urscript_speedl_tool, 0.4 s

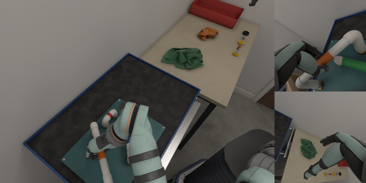R 436 242 550, 1 100 0, -44 0 90, 81, tips 13 -10 103, 18 89 104, 3 90 105. L -76 547 180, -1 100 1, 93 1 38, 17, tips 13 -25 104, 18 -53 105, 4 -55 105. Base. Camera 645, 6 79 61, 100 -7 0

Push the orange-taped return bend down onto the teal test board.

speedl(in_tool([0.000, 0.000, 0.000, 0.00, 0.00, 0.00]), a=5) # right
rq_move(0) # right
set_thumb([0.000, 0.000, 0.000]) # right
set_index([0.000, 0.000, 0.000]) # right
set_middle([0.000, 0.000, 0.000]) # right
speedl(in_tool([-0.001, 0.000, 0.025, 0.00, 0.00, 0.00]), a=5) # left
rq_move(219) # left
set_thumb([-0.003, -0.001, 0.001]) # left
set_index([0.001, 0.002, 0.001]) # left
set_middle([0.000, 0.003, -0.002]) # left
set_base([0.000, 0.000, 0.000])
